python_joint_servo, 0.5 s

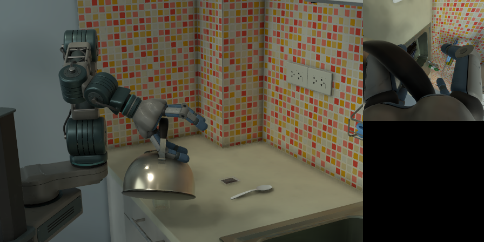R joints 48 108 -14 132 -69 23 5, 83 -484 1145, 25 -83 -50, -43 -56 71, 112, tips 0 -65 158, 68 0 158, 0 67 158, -62 0 158. Torso joints 582. Camera -1181 -941 1589, 90 34 -28, 35 -94 -3
arm.servo_j([0.840, 1.884, -0.248, 2.306, -1.201, 0.404, 0.085])
arm.gripper.move(0.112)
arm.move_thumb(0.000, -0.065, 0.158)
arm.move_index(0.068, 0.000, 0.158)
arm.move_middle(0.000, 0.067, 0.158)
arm.move_ring(-0.062, 0.000, 0.158)
torso.move(0.582)

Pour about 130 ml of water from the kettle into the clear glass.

arm.servo_j([0.829, 1.880, -0.271, 2.296, -1.186, 0.421, 0.088])
arm.gripper.move(0.136)
arm.move_thumb(0.000, -0.087, 0.151)
arm.move_ring(-0.099, 0.000, 0.145)
